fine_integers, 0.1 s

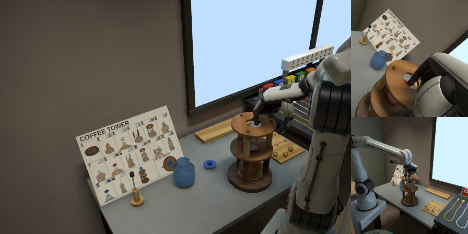R 324 -267 286, 16 3 -99, 97 17 16, 46, tips 21 20 177, 21 112 178, 9 62 105, -14 58 90, -30 56 81. Base. Camera -84 663 935, 59 -62 -52, -75 -66 -7
32438,-26714,28568,19485,23291,1928,4550,2127,2027,17672,2131,11226,17836,907,6187,10464,-1388,5817,8973,-3046,5596,8086,0,0,0

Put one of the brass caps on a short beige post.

32449,-26708,28603,19477,23272,1953,4533,2101,2046,17673,2135,11232,17837,907,6199,10578,-1388,5813,9245,-3044,5589,8340,2,3,0
